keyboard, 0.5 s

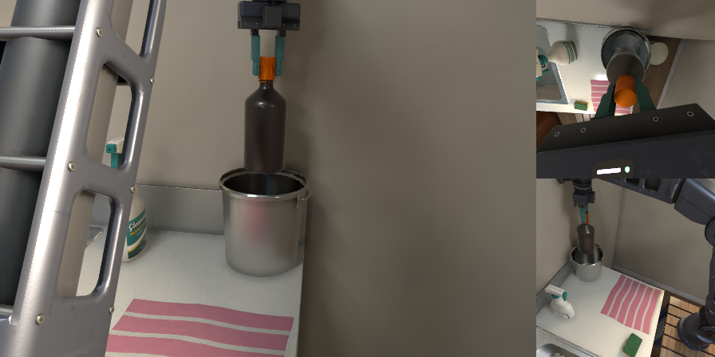R 0 79 872, 0 100 0, 98 0 20, 32. Camera 497, 1 33 94, 100 -3 0

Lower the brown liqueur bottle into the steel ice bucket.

> d5 f104 s1 x32
